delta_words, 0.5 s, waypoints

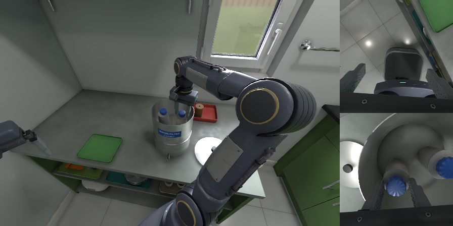R 58 420 466, 0 100 0, -90 0 44, 44. L -399 341 170, 0 100 0, 74 0 68, 110. Base. Head -43 42. Camera 653, 0 67 74, 100 0 0

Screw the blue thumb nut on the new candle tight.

R right 0 tipaway 0 close 22 L right 0 tipaway 0 B500500500
